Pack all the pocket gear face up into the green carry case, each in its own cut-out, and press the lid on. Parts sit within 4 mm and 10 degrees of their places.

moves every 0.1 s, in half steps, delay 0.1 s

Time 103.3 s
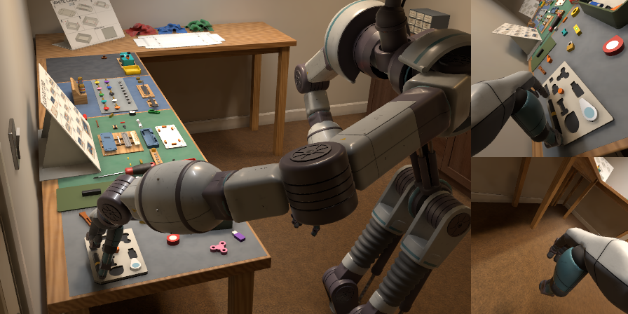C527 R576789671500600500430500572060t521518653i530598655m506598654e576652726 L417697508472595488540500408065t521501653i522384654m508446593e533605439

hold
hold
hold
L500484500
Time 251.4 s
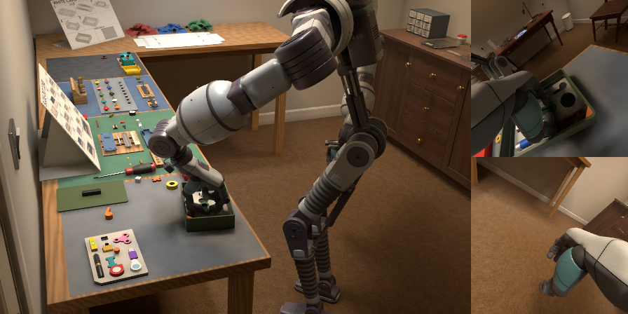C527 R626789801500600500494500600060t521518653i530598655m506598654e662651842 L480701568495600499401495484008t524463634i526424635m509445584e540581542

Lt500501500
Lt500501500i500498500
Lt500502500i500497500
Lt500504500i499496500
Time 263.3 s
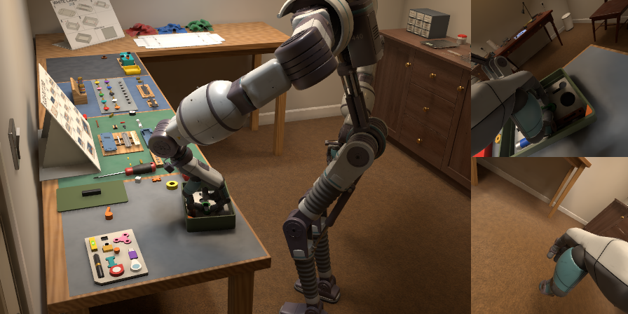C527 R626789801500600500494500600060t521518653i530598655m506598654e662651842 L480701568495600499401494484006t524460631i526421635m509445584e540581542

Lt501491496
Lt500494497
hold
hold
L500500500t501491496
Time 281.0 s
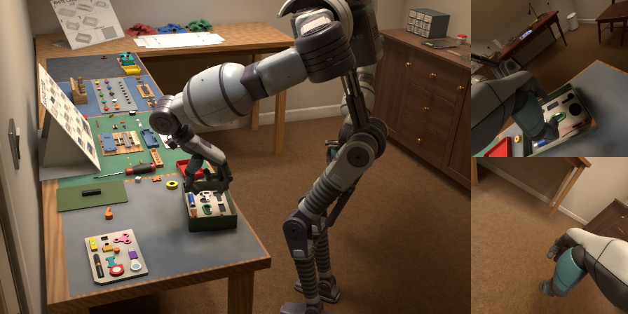C527 R626789801500600500494500600060t521518653i530598655m506598654e662652842 L482684568494600499402494479053t525490653i521387655m509446593e550577541

Lt496515498
Lt498508498
Li500498500
hold
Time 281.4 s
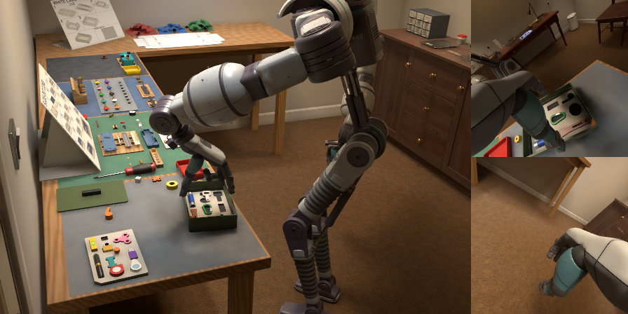C527 R626789801500600500494500600060t521518653i530598655m506598654e662652842 L482684568494600499402494479083t522512652i522371653m509446593e550577541

hold
hold
L497500502500488500500t500499501i500502501
L496500505500476500500t500495501i500505501
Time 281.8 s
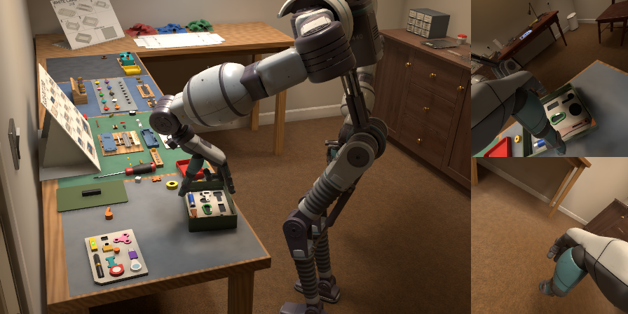C527 R626789801500600500494500600060t521518653i530598655m506598654e662652842 L482684568494600499402494479085t522514652i522370653m509446593e550577541

L497500510502468499500t500492501i500508502
L497500510502464499500t499490501i499508501
L495500511502464499500t499489500i499506499
L495500511502464499500t500492500i500504498e513508498
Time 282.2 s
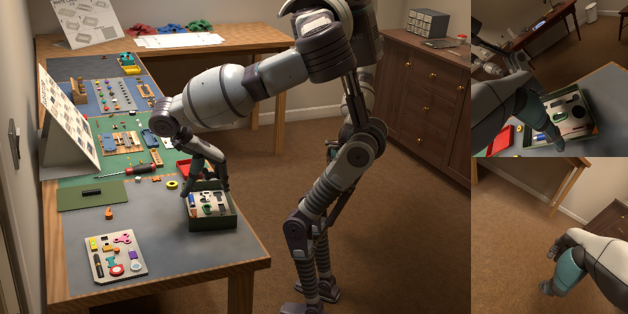C527 R626789801500600500494500600060t521518653i530598655m506598654e662652842 L481684570495600498409495459072t522507653i522384656m509446593e551577541

L495500511500464500500
L496500508500464500500t500498499i500504499
L496500508502464499500t500494500i500507500
L497500510503464500500t500491500i500510500
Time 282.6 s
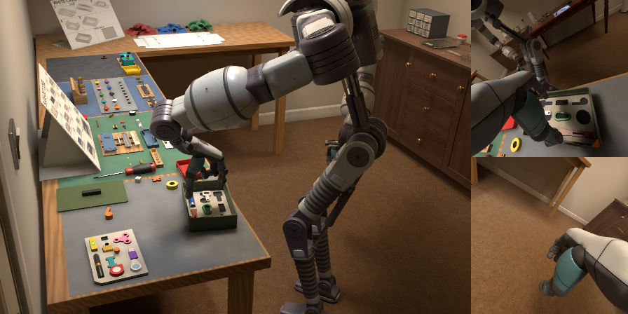C527 R626789801500600500494500600060t521518653i530598655m506598654e662652842 L480684572497600497425495435059t522497653i521390655m509446593e554578541

L495500511503464500500t500489500i500511500
L497500510502464499500t500489500i500511500
L494500509502462499500t499490500i500510500e523506498
L495500511501462502500t500490500i501510500
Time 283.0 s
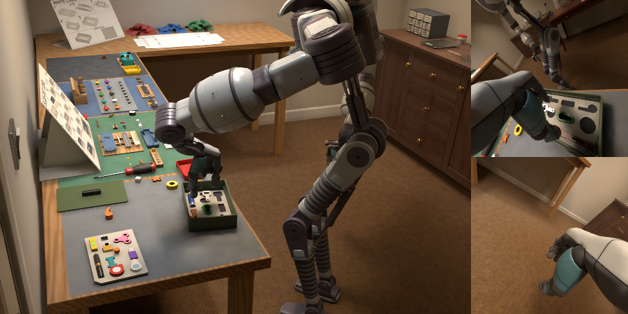C527 R626789801500600500494500600060t521518653i530598655m506598654e662651842 L479684574499600497444497417039t522484653i521404655m509446593e557578540

L497500510501464502500t500491500i501511500
L499500508503464500500t500491500i501511500
L496500508503464500500t500490500i501511500
L495500511503464500500t500490500i501511500
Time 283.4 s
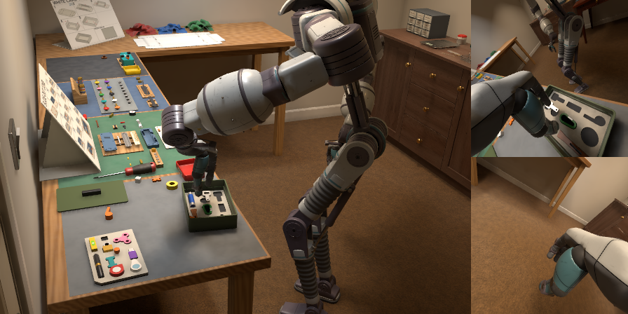C527 R626789801500600500494500600060t521518653i530598655m506598654e662651842 L479684576500600498469498405021t521473653i523417655m509446593e563578540

L497500510501464502500t500489500i500505500
L497500510501464502500t500489500i501505500
L497500510503464500500t500498499i500504499
L497500510503464500500t500500499i500501500
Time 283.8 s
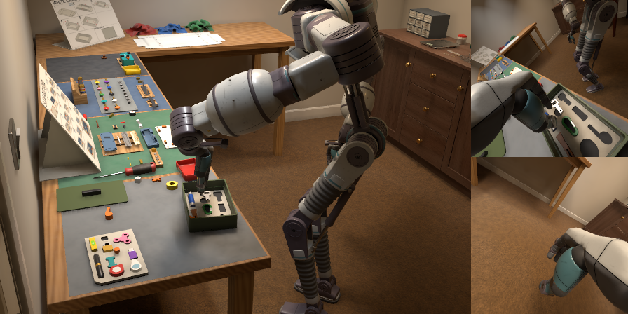C527 R626789801500600500494500600060t521518653i530598655m506598654e662651842 L478684578500600498494498400004t521460654i524425655m509446593e568577541

L497500510501464502500t500498500i500501500
L497500510501464502500t500498500
L495500511501464502500t501494499i501505499m500500497
L495500514501464502500t500499500i500499500m500500501
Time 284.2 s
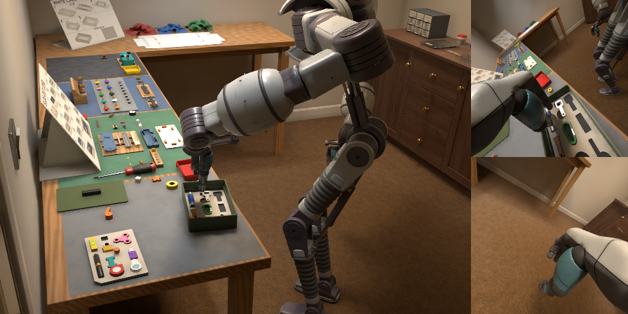C527 R626789801500600500494500600060t521518653i530598655m506598654e662651842 L477684580500600499521499402002t521459653i524427655m509446592e574575541

L493504518501470502500t500499500i500501500m500500501
L493506520501480502500t500497499i500503499m500500499
L493506515501490502500t500501500i500499500m499500500
L496502508t500500501m500500501
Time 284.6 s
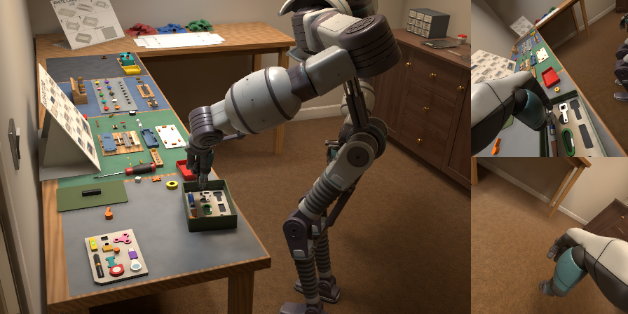C527 R626789801500600500494500600060t521518653i530598655m506598654e662651842 L475685584500600500539500408000t522456652i524430654m509446592e575573542

hold
L501500502
hold
hold
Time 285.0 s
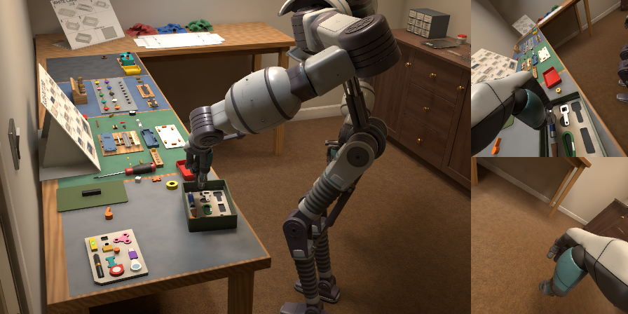C527 R626789801500600500494500600060t521518653i530598655m506598654e662651842 L475685585500600500539500408000t522457654i524427655m509446593e575573542

L501516502500492500500
L504532502500486500500
L504544502500488500500
L501546502
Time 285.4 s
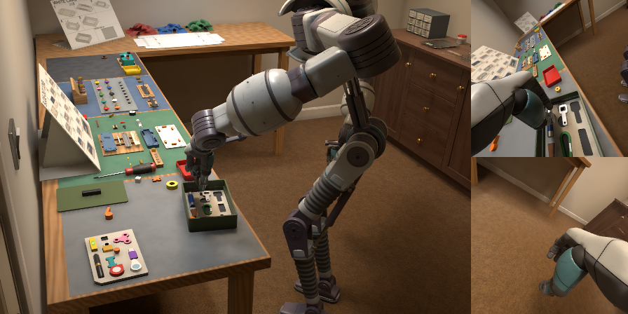C527 R626789801500600500494500600060t521518653i530598655m506598654e662651842 L476689585500600500545500411000t522457654i524427655m509446593e575574542

L500536500
L500522500
L500512500
L500506500
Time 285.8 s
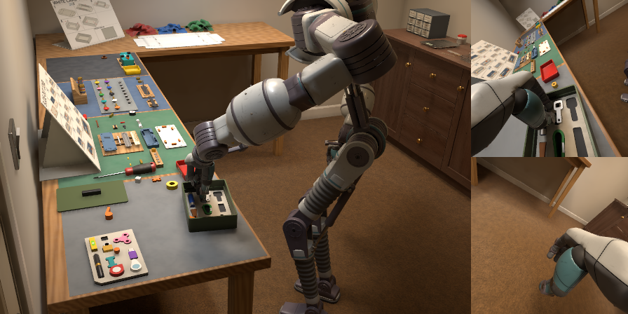C527 R625789801500600500494500600060t521518653i530598655m506598654e662651842 L476695585500600500546500411000t522457654i524427655m509446593e573576541

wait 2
Li500499501
hold
Li499498501
hold
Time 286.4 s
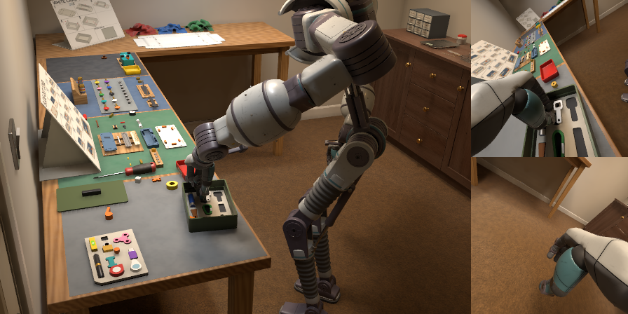C527 R626789801500600500494500600060t521518653i530598655m506598654e662651842 L476696585500600500546501411000t522457654i524428655m509446593e573577541

hold
L504502499i499497501
L508500501
L514498502
L515500504
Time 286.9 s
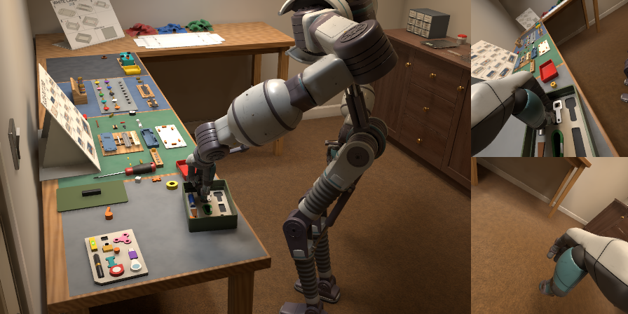C527 R626789801500600500494500600060t521518653i530598655m506598654e662651842 L477696585500600500546500411001t522457654i524426656m509446593e573576541

L518500504
L518500504i500501499
L520500503
L518500504
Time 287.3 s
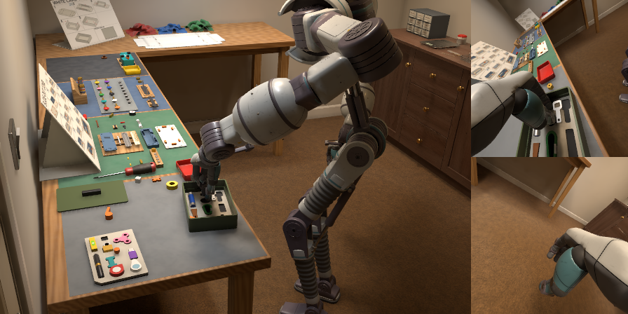C527 R626789801500600500494500600060t521518653i530598655m506598654e662651842 L481696586500600500546500411001t522457654i524426655m509446593e577575542

L518500504
L518500504
L511500502
hold
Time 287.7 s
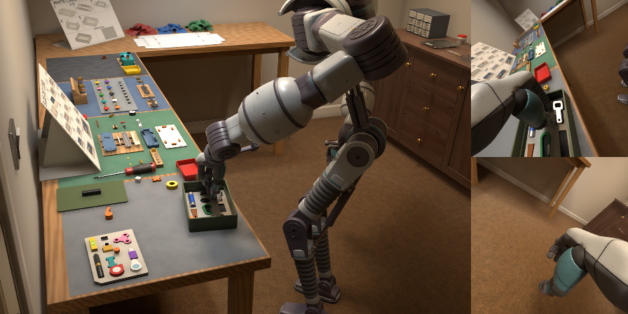C527 R626789801500600500494500600060t521518653i530598655m506598654e662651842 L484696587500600500546500411001t522457654i524426655m509446593e579574542

hold
L507500500500502500500
L514500499
L514500499500502500500
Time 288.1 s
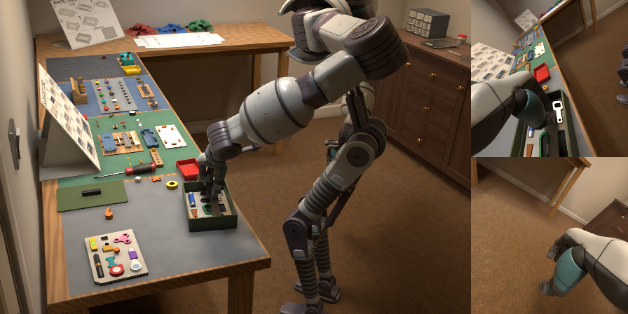C527 R625789801500600500494500600060t521518653i530598655m506598654e662651842 L485696587499600500545500411001t522457654i524426655m509446593e581574542

L510500500
L506500501
hold
L501500502
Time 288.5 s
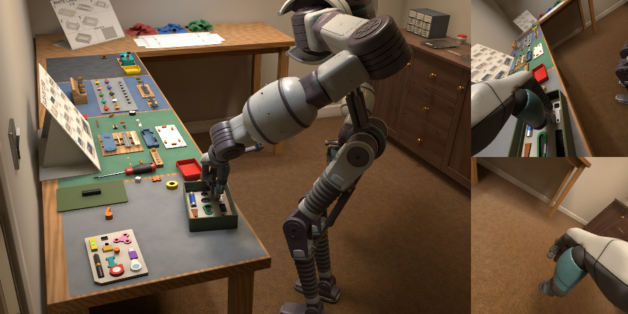C527 R626789801500600500494500600060t521518653i530598655m506598654e662651842 L487696587499600500544500410000t521457653i524426655m509446593e582574543

L502500503
hold
Lt501501499
L502500499
L504500495t502501499
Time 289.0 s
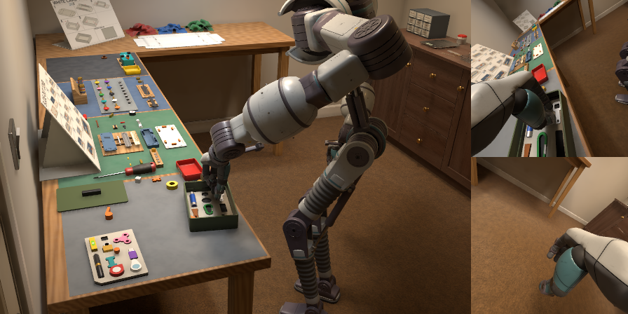C527 R626789801500600500494500600060t521518653i530598655m506598654e662651842 L487696587500600500544500410001t521457653i524426655m509446593e582574543

L505500496t502500500
L504500499
L504500502
L502500503t502501501
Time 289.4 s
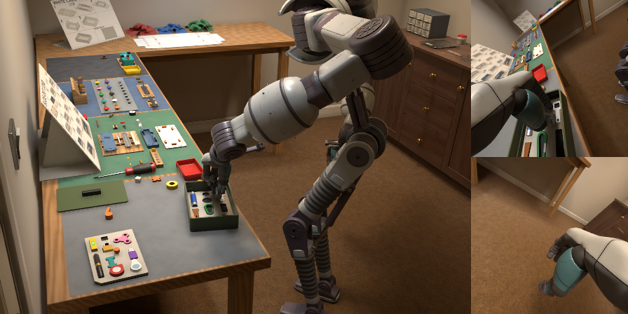C527 R626789801500600500494500600060t521518653i530598655m506598654e662651842 L488696587499600500544500410000t521457652i524426655m509446593e583574543

hold
L500498500
L492488499
L485476496t501500501
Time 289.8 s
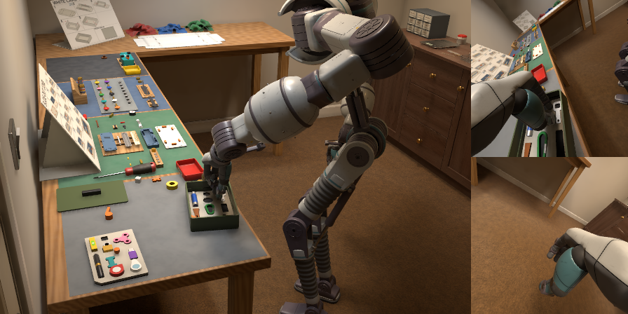C527 R626789801500600500494500600060t521518653i530598655m506598654e662651842 L488695587500600500544500410001t522458653i524426655m509446593e583573543

L483460497t499499500
L489452498
L493458500
L497472500
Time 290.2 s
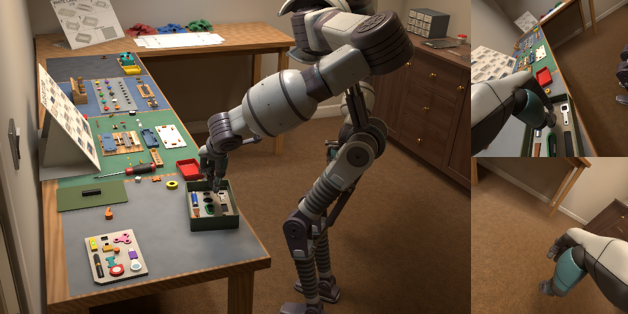C527 R625789801500600500494500600060t521518653i530598655m506598654e662651842 L485688587500600500544500410001t522457653i524426655m509446593e583571543

L497486500
L499494498
hold
L500500500
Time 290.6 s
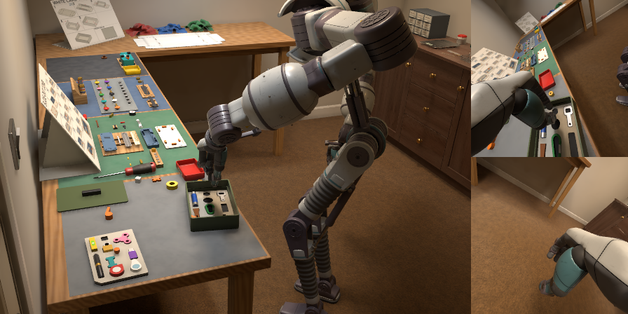C527 R626789801500600500494500600060t521518653i530598655m506598654e662651842 L485684586500600500544500410000t522457653i524426655m509446593e585569544

hold
hold
L490500520500504500500t500502500i500498500
L478500541500510500500t499506500i499495500
L462500567500516500500t500509500i499492500
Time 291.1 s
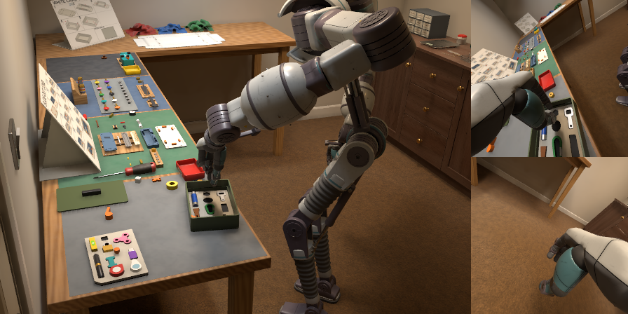C527 R626789801500600500494500600060t521518653i530598655m506598654e662651842 L483684590500600500541500409003t521459653i524424655m509446593e581569543

L453500584500520500500t500511500i499490500
L444500600500526500500t500509500i499491500
L443498609500528500500i499495500
L441498615500528500500t500502500
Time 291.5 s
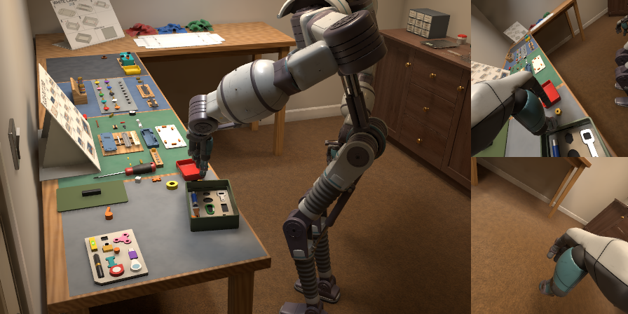C527 R626789801500600500494500600060t521518653i530598655m506598654e662651842 L472684610500600500525500403020t521470653i522414655m509446593e560572541

L441498615500528500500
L439500616500528500500
L438500615500528500500
L439500614500528500500
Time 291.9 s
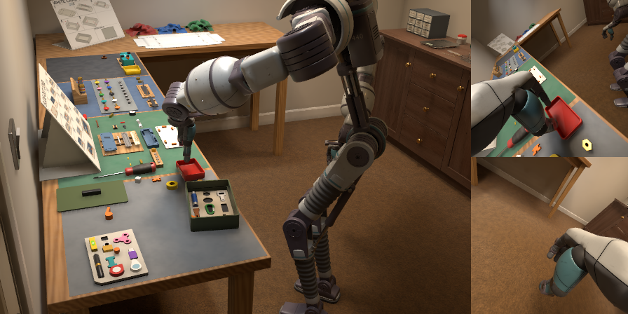C527 R626789801500600500494500600060t521518653i530598655m506598654e662651842 L460684634500600499505499400020t521471653i522414655m509446593e533579544

L441498615501528502500
L441498615501528502500
L441498615500530500500
L441500615500528500500
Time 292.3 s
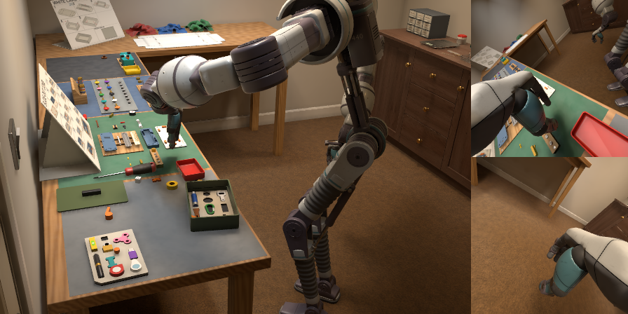C527 R626789801500600500494500600060t521518653i530598655m506598654e662651842 L448684657500600500484500401020t521471653i522414655m509446593e507590553

L439500616501528502500
L439498616501528502500e384546585
L441498615500528500500e388538591
L441498615500528500500e393534601
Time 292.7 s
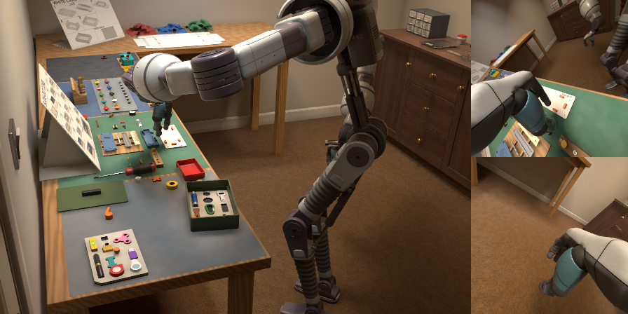C527 R625789801500600500494500600060t521518653i530598655m506598654e662651842 L435683682500600500464500407020t521471653i522414655m509446593e482600570

L442500614500528500500e400534608
L441498615500528503500e408530614
L441498615500528503500e415526621
L441500615500528503500e421524629
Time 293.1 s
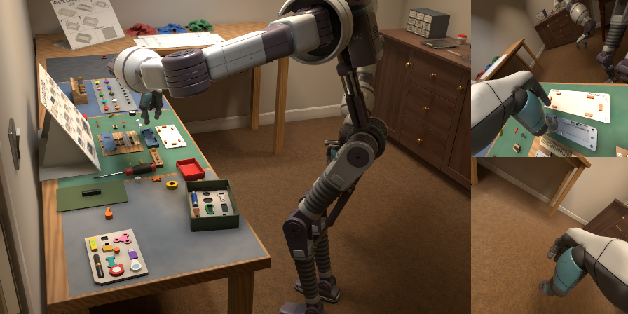C527 R625789801500600500494500600060t521518653i530598655m506598654e662651842 L423683705501600500446500416020t521471653i522414655m509446593e462606594

L441500615498528501500e429520634
L442500614498528501500e437518640
L441498615500528503500e446514646
L441496615501528502500e456508653
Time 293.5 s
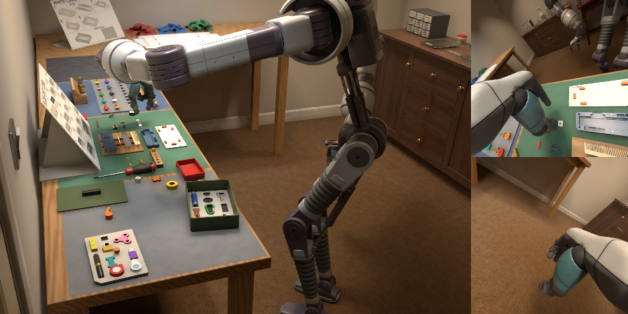C527 R625789801500600500494500600060t521518653i530598655m506598654e662651842 L410683729501600500430500429020t521471653i522414655m509446593e449611623

L444500610500528503500e465506659
L449504599500524503500e477506648
L456512582500518503500e488506630
L470520554500510503500
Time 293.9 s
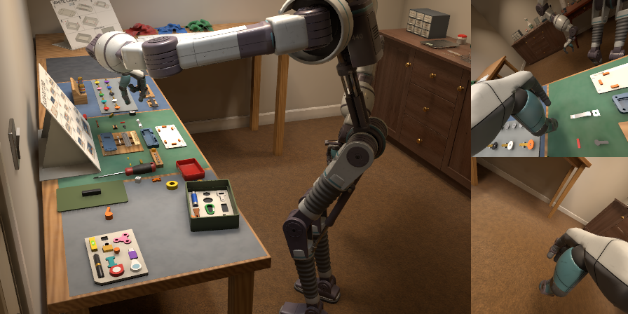C527 R626789801500600500494500600060t521518653i530598655m506598654e662652842 L400685750501600501418501442020t521471653i522414655m509446593e443612655

L481520531500506503500
L491518511
L495510504
hold
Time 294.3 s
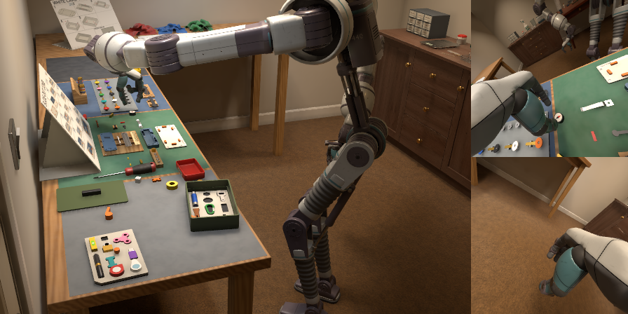C527 R626789801500600500494500600060t521518653i530598655m506598654e662651842 L397688755501600500417501444020t521471653i522414655m509446593e444614663

hold
hold
L502520496
L504538495500498500500
L505550496
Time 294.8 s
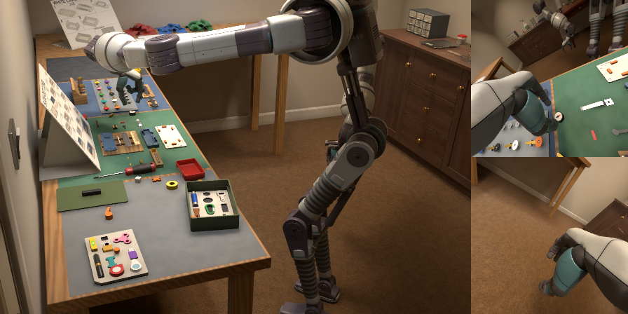C527 R626789801500600500494500600060t521518653i530598655m506598654e662651842 L397690754500600500417500444020t521471653i522414655m509446593e444616663

L502544499
L502534499
L500520500
L500510500e500498503
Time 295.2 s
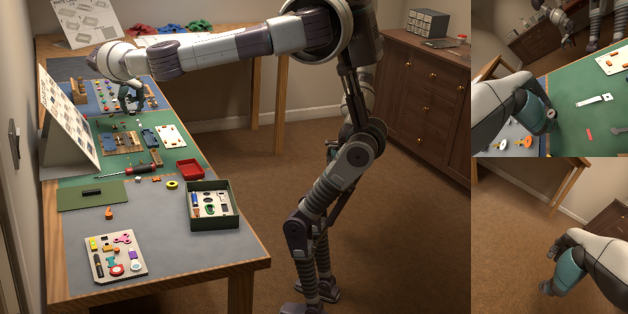C527 R626789801500600500494500600060t521518653i530598655m506598654e662651842 L398699754500600500417500444020t521471653i522414655m509446593e445620664

L500508500
Li500499500
hold
hold
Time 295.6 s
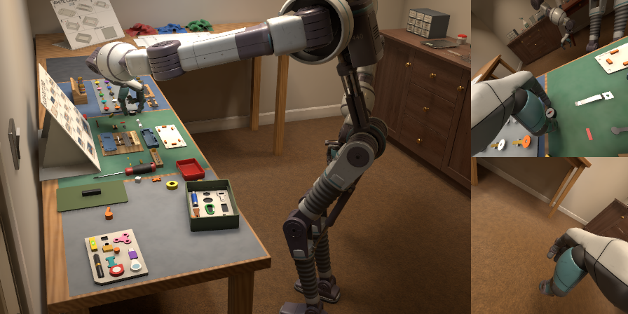C527 R626789801500600500494500600060t521518653i530598655m506598654e662651842 L398699754501600501417501444020t521471653i522414655m509446593e445619664

hold
L499502498498500501500
L499500498t500498500i500501500
Lt500494500i500504500
hold
L500500500t500495500i500505500
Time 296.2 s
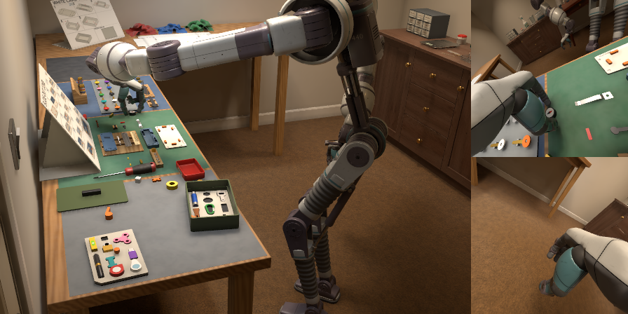C527 R626789801500600500494500600060t521518653i530598655m506598654e662651842 L398699754500600500417500444016t521467653i522415655m509446593e445619664

Lt500496500i501505500
Lt500496500i501505500
Lt500500499i500501500
Lt500497499i500504499m500500499
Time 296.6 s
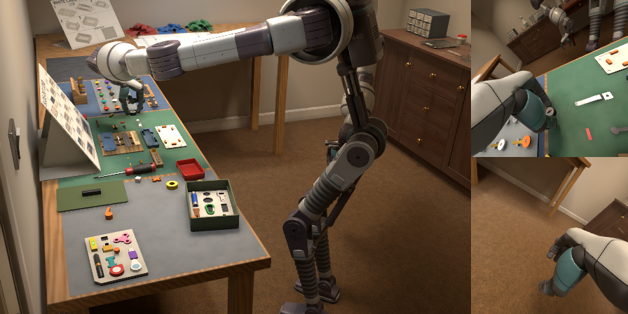C527 R626789801500600500494500600060t521518653i530598655m506598654e662651842 L398699754500600500417500444011t521464654i523418655m509446593e445619664

Lt501493498i501507498m500501496
Lt501491498i501509498
Lm500500496
Lt501493498i501507498m500500496
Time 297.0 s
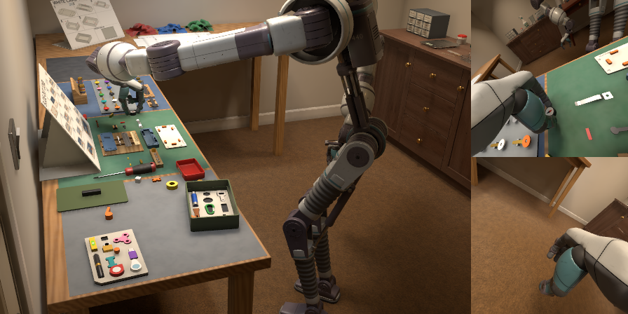C527 R626789801500600500494500600060t521518653i530598655m506598654e662651842 L398699754500600500417500444009t521463653i523420655m509447590e445619664

Lt500496499i500504499m500500496
Li500503499m500500496
hold
Lm500499498
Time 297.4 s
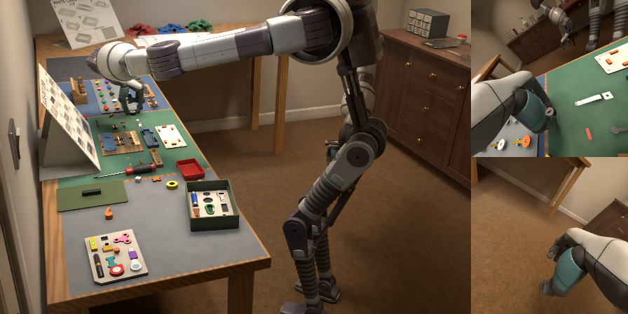C527 R626789801500600500494500600060t521518653i530598655m506598654e662651842 L398699754500600500417500444010t521463653i523419655m509446585e445619664

hold
L500498500
L500480500
L500458497
L505432486
